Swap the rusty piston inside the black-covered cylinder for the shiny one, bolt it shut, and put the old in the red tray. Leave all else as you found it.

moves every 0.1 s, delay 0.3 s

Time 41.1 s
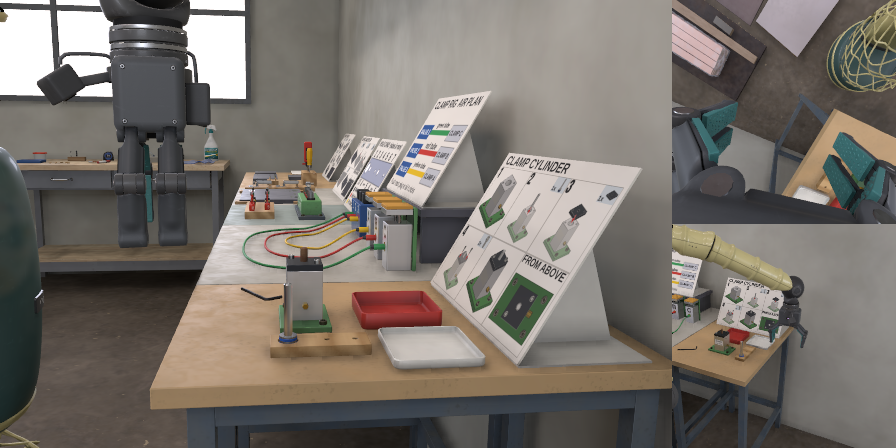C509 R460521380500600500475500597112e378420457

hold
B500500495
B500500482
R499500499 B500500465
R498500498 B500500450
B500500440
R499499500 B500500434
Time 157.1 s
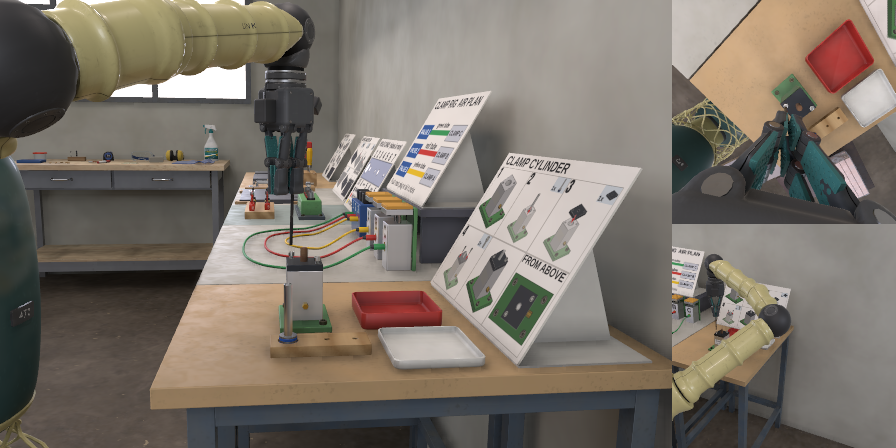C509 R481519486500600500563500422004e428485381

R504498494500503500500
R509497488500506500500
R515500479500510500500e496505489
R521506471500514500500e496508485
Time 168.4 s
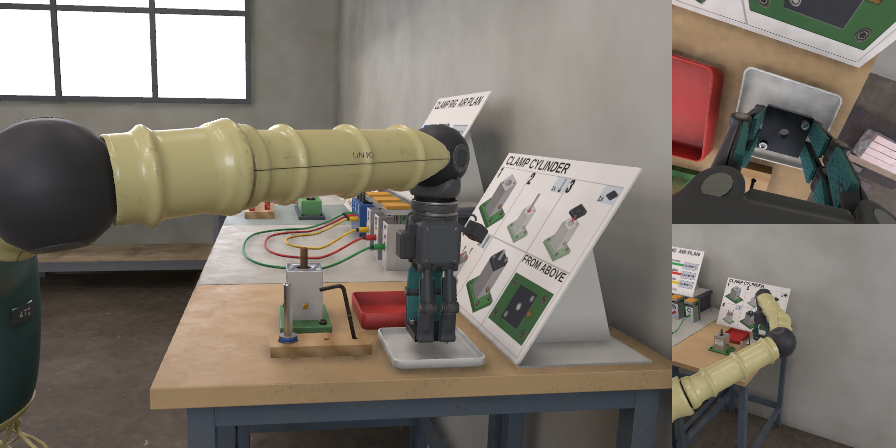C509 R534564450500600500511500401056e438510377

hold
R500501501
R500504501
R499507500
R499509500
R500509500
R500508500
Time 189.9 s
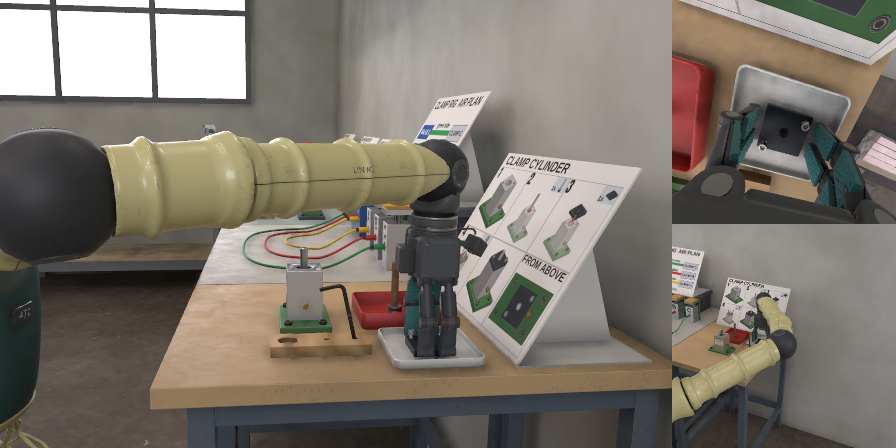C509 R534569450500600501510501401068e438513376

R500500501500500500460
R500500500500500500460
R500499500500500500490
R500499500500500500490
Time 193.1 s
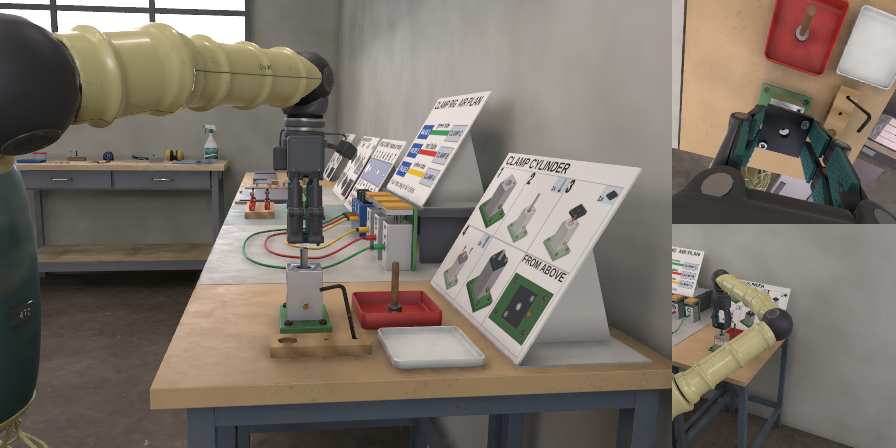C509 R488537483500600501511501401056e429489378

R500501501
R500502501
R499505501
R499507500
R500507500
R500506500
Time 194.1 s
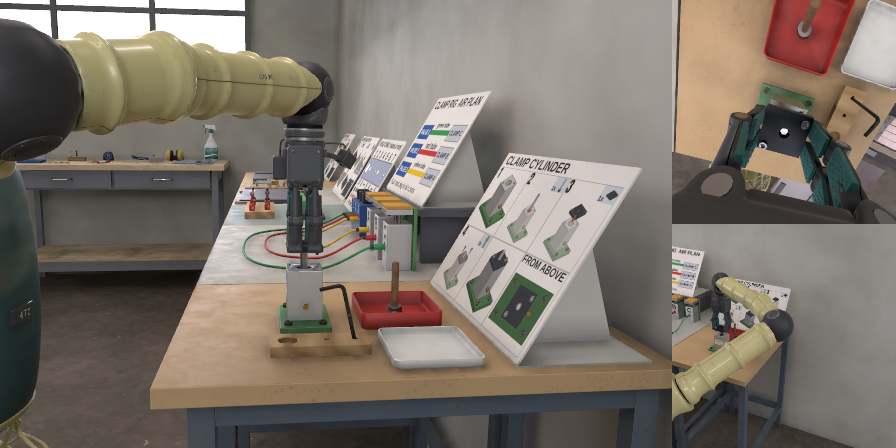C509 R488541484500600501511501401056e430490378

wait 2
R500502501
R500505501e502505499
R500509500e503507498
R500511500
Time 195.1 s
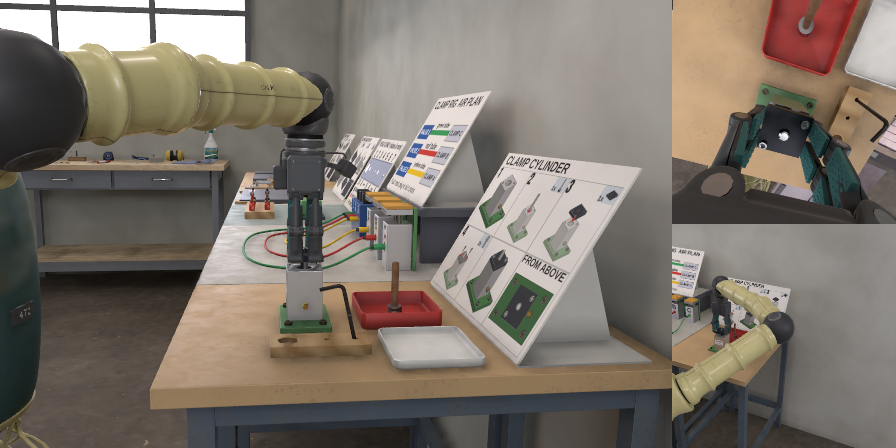C509 R488545483500600501510501401056e431493377

hold
hold
R500500500500500500515
R500500500500500500513
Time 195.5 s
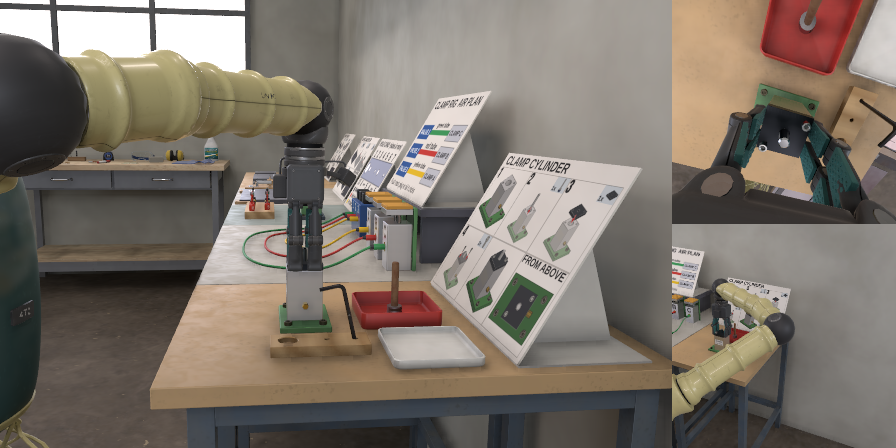C509 R488548483500600501510501401056e431494377

hold
hold
hold
R500496501
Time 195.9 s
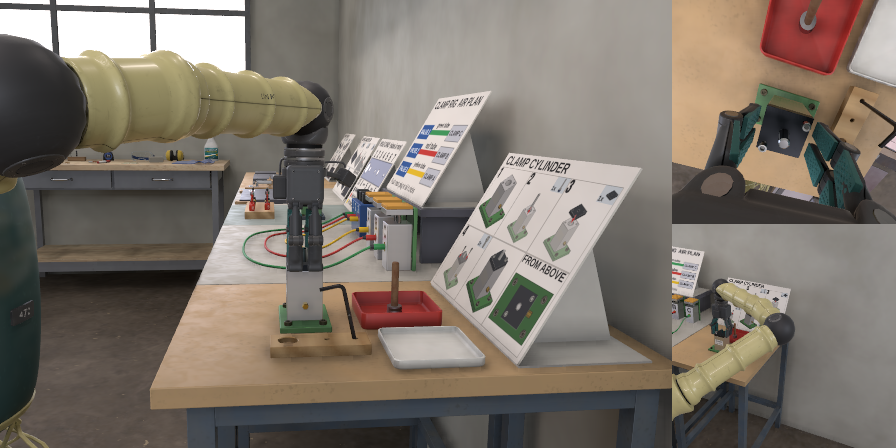C509 R488548483500600501510501401069e431494377

R500490500
R500482499
R502477496e496494500
R508477487e495497495
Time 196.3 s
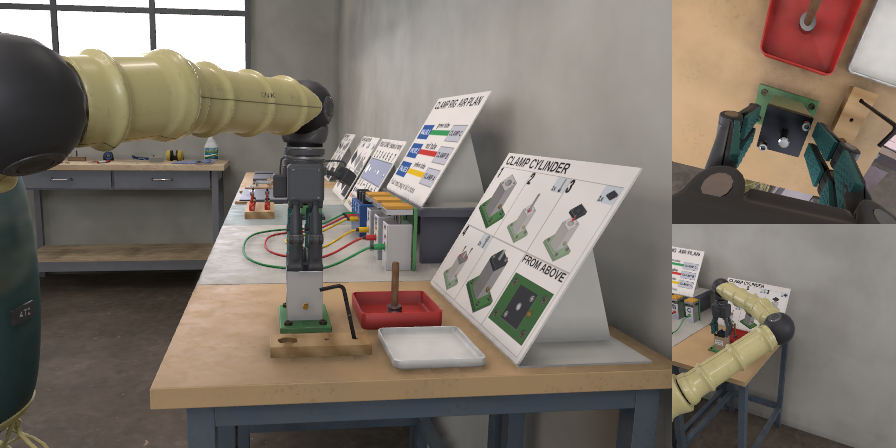C509 R488545483500600501511501401069e431493377

R514482476500500500472e493500490
R520492463e491505483
R525501455e491510479
R527507454e492512479
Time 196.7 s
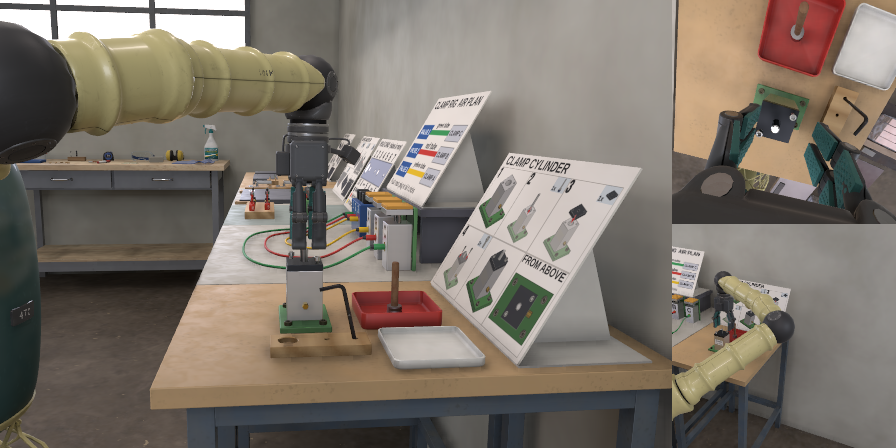C509 R491537478500600501511501401066e428491375

R524508457e494513482
R517507468
R512505479
R505503491
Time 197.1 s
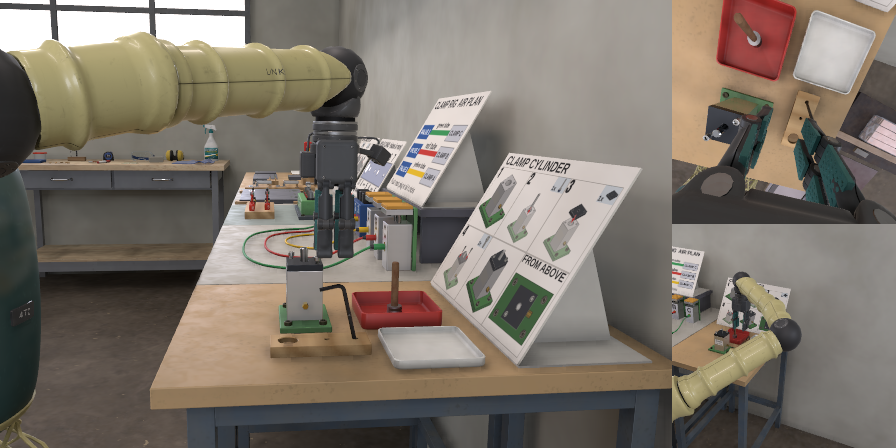C509 R502539458500600502511502401041e425496367

hold
R500499501
hold
hold
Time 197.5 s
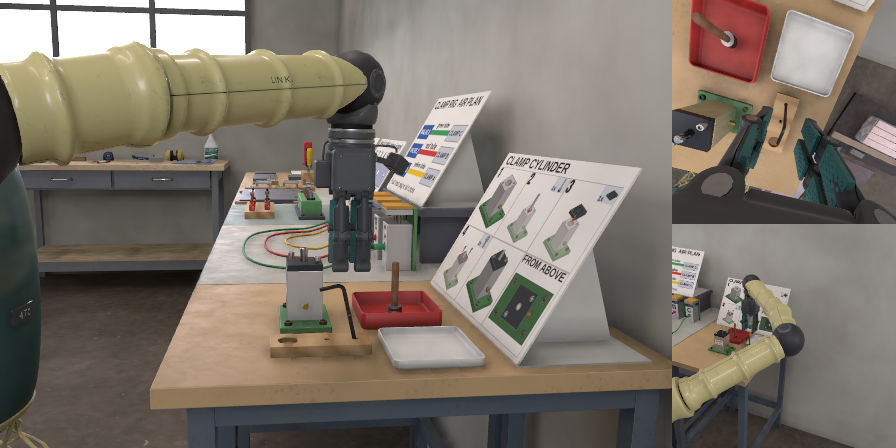C509 R505540452500600501511501401041e424498364

hold
R497502500500501498486
R495504499501501495500
R492507498502502492500
R490510498503503489500
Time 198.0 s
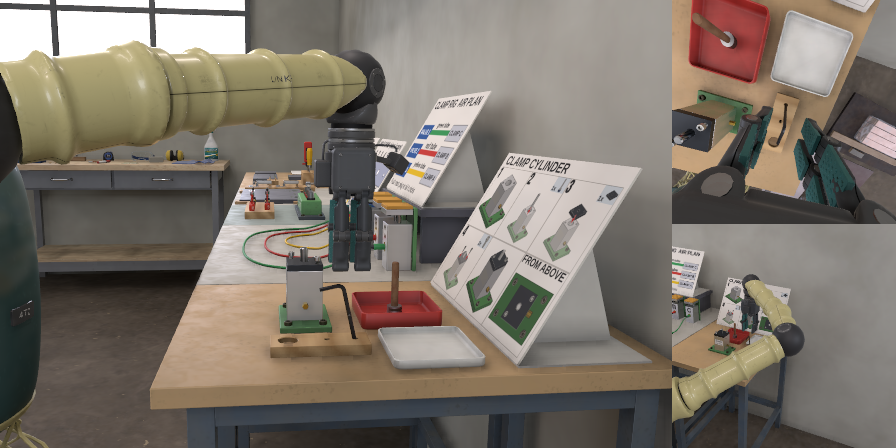C509 R505540452501600501510501401039e423497364

R490512498503502489500
R491512498502502491500e487509481
R495512500502501494500
R499511500501500497500
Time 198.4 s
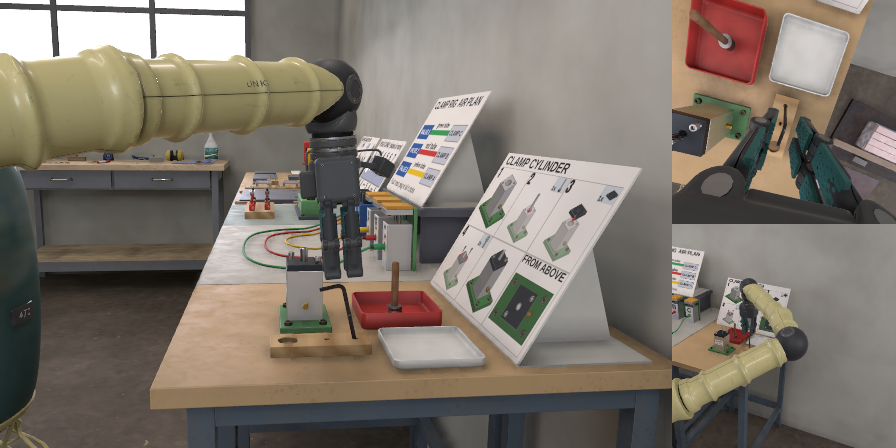C509 R501544451516599504507503400027e417499356

R501507501
R501504501
hold
hold
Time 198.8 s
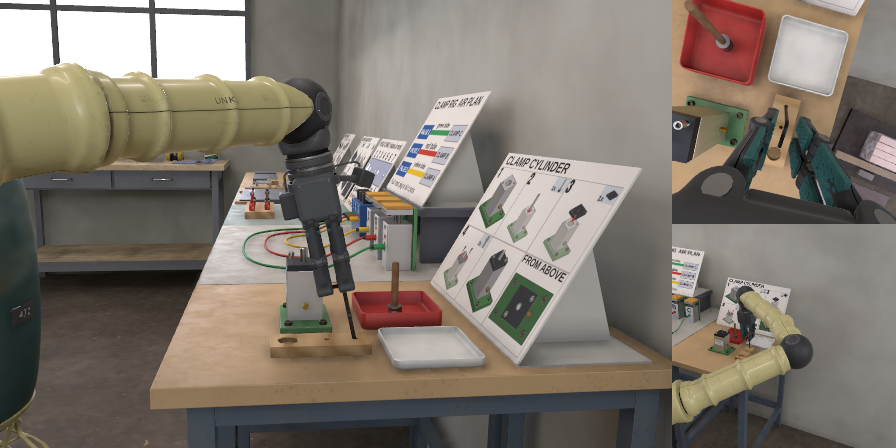C509 R500549451522597505506504400027e415502353

R500500500500500500474
hold
hold
hold
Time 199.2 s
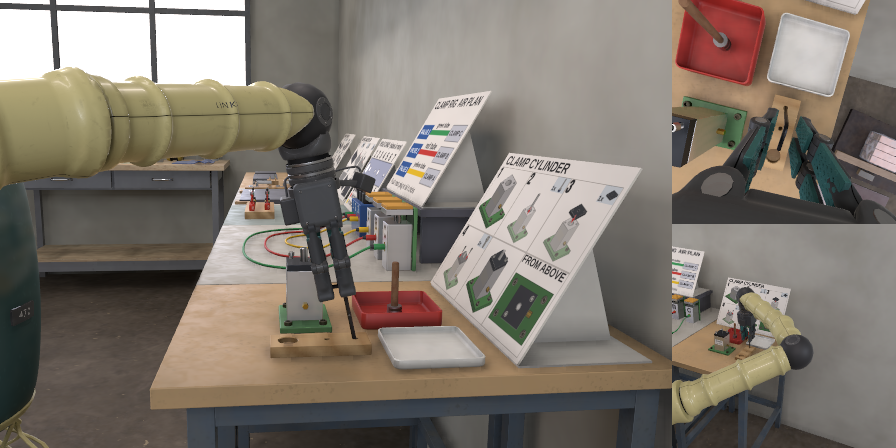C509 R500549451521598505506504400027e415502353

hold
hold
R499497501
R498493501
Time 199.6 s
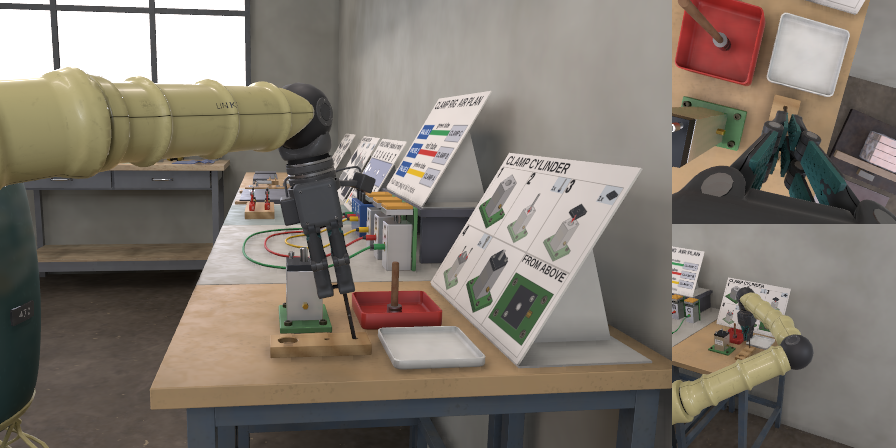C509 R500549451521598505506504400004e415502353

R496487503
R494481508500499502500
R492473517499498505500e508487516
R490468526498497506500e513483524
R488466534497495508500e516479531
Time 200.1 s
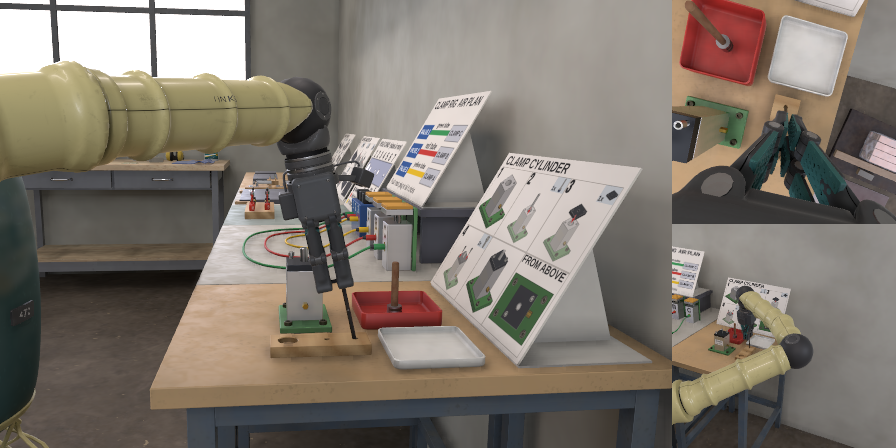C509 R499546452521598505507504400004e415499354

R487463539497495509500e517477536
R487465539497495508500e516478538
R488469535497495507500e514481535
R491477526498496506500
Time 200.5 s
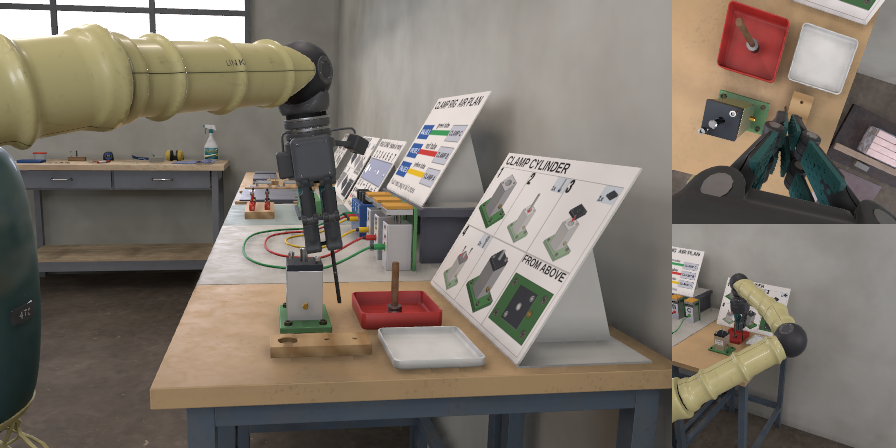C509 R494530466509600503513502401004e421490366

R495485517499498504500
R498494508
R499498502
hold
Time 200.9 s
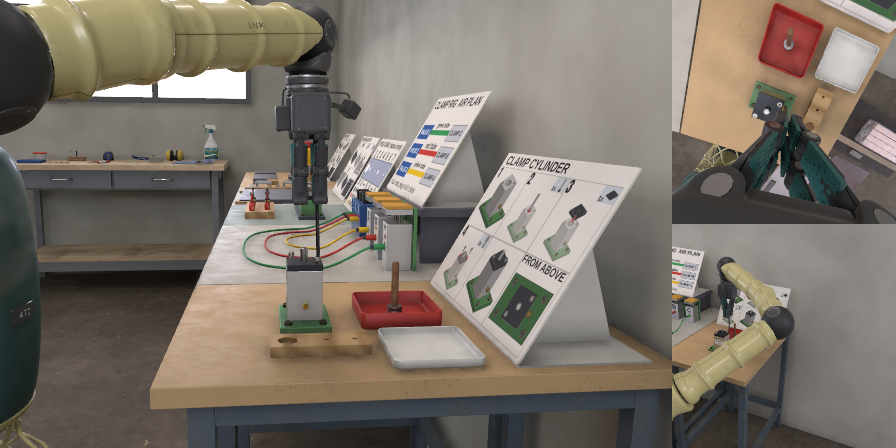C509 R490519478501600500518500402004e426484378

hold
hold
hold
hold
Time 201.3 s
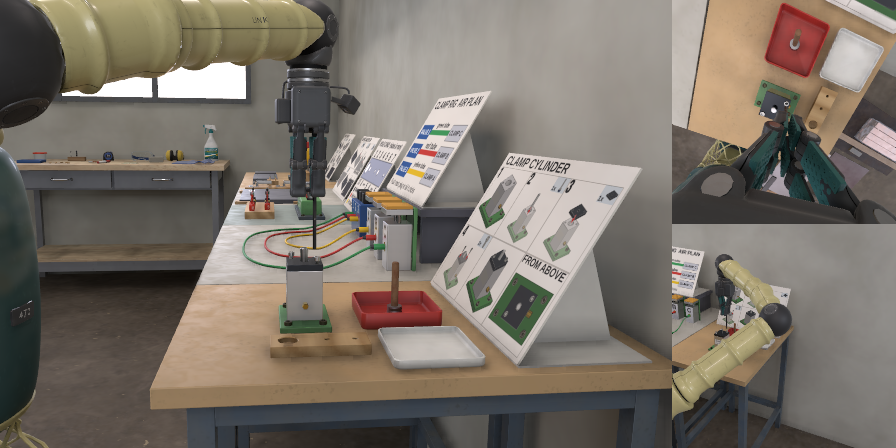C509 R490519479500600500518500402004e426483379

R502500500500492501500
R504500499500484501500
R504502498500477500500
R503503498500472500500e507513498
R501503498500476500500
R501504499500484500500
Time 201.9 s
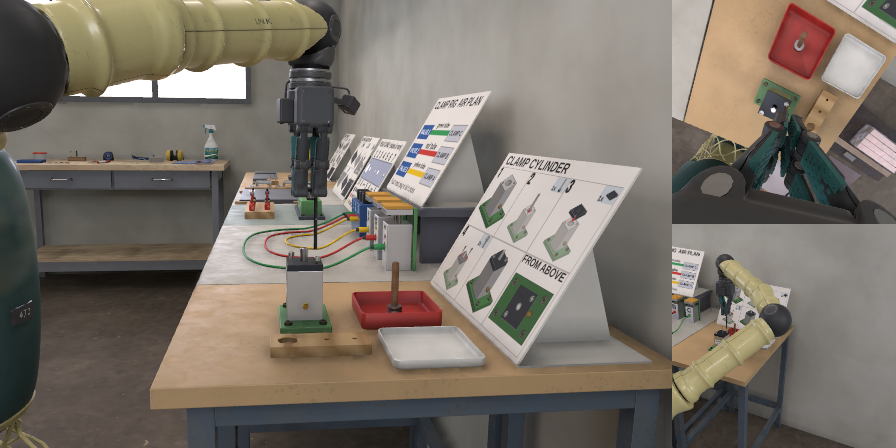C509 R491519478499600500534500406004e427485379

R500503500500492500500
R500503501500497500500
R500504500
R499504500
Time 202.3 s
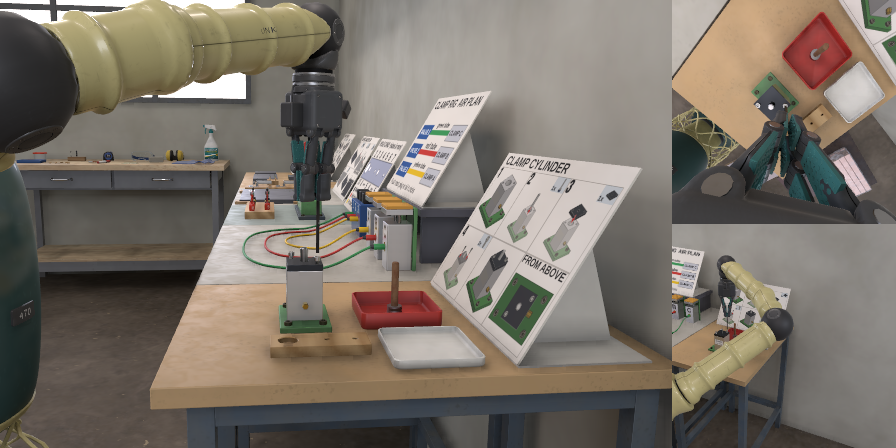C509 R491521477500600500561500421004e429489378

R499504500
R500504501
hold
R500502500
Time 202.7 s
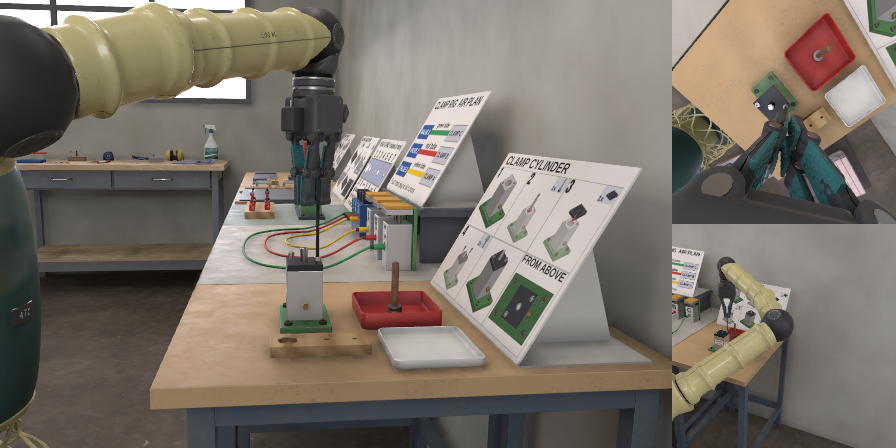C509 R491522477500600500562500422004e429490377

hold
hold
hold
R500501501499511500500e500499501
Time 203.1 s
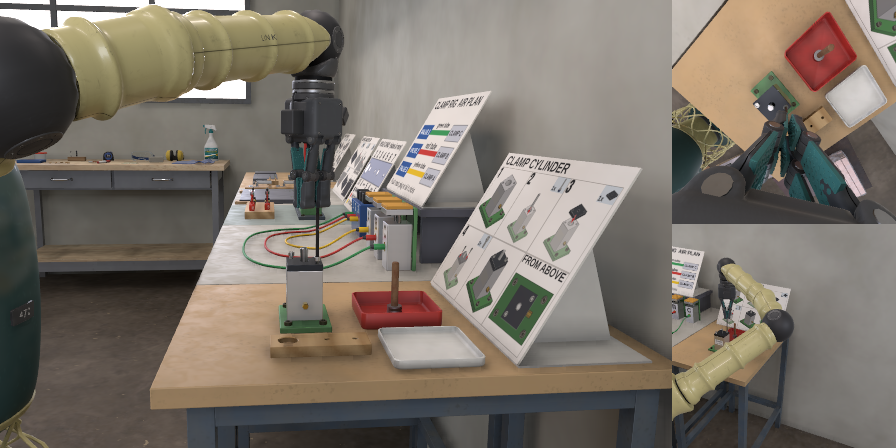C509 R491523477500600500562500421004e429490377

R499501503499523500500
R498501504500536500500
R498501505500546500500e493485504
R500501505500551500500e493484506
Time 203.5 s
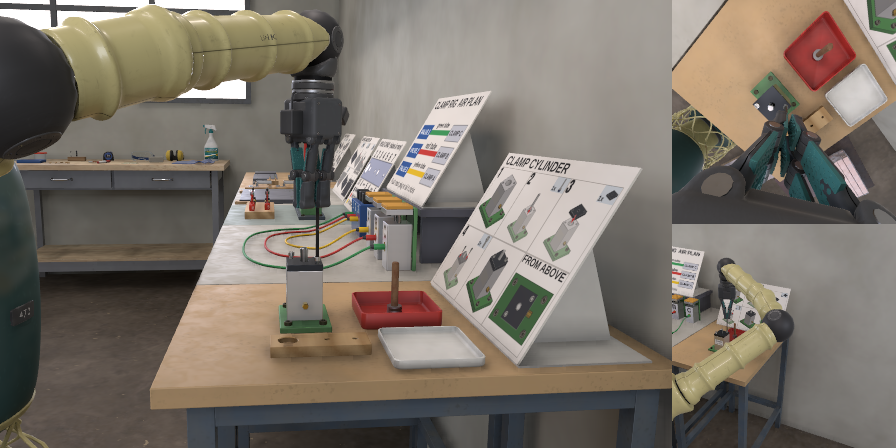C509 R491523478500600500553500415004e429489378

R501501506499552500500e492481508
R502501506499553500500e492480509
R502501506499554499500e491480509
R503501504500554499500e490480510
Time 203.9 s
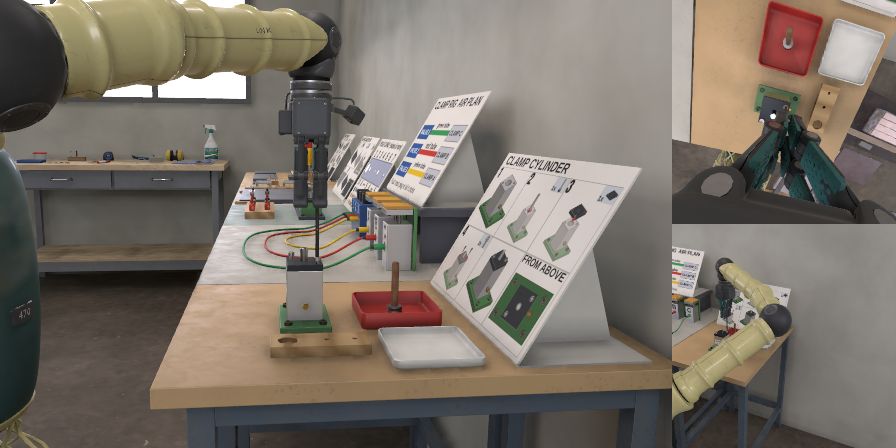C509 R491523480500600500478500403004e425481380

R504501503500554499500e489479510
R505501503500556500500e490479512
R505501502499556500500e489478513
R505501501499556499500e488478514
